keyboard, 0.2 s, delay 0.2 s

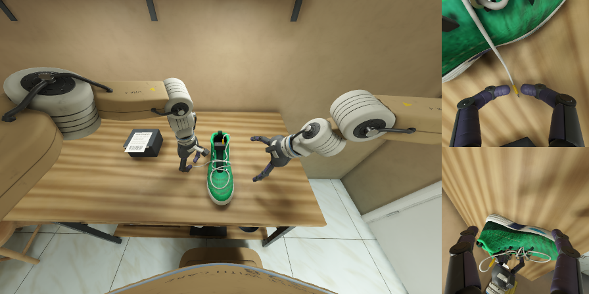R 121 420 321, -42 82 39, -1 42 -91, 126, tips 0 -75 146, 0 74 146. L -114 496 345, 1 100 0, -47 1 -88, 16, tips 0 16 131, 0 -16 131. Base. Head 0 48. Camera 523, 0 75 67, 100 0 0

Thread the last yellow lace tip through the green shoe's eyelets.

L> s1
